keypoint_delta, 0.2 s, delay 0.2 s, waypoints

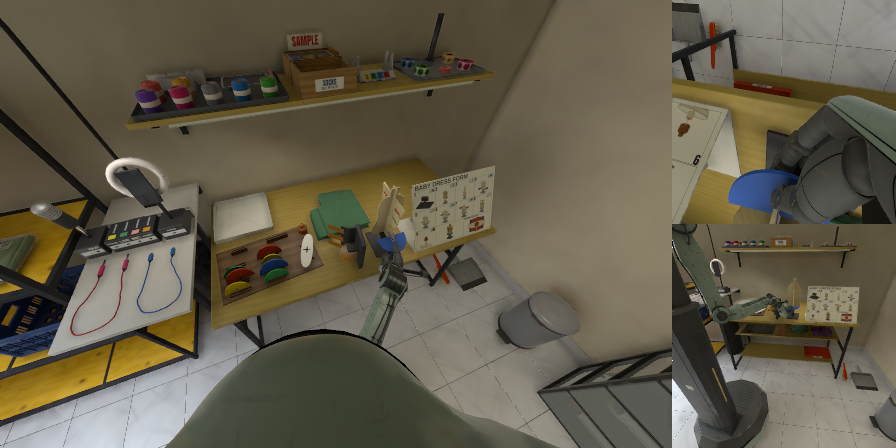R 247 764 531, 23 2 97, 0 100 -2, 0, tips 15 47 148, 30 63 149, 6 65 149, -14 52 67. Base. Head -10 49. Camera 1679, 0 76 65, 100 0 0

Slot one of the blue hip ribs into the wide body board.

R502492495499511501500511499t508533485i497485494m500486492r500499500 B500500500
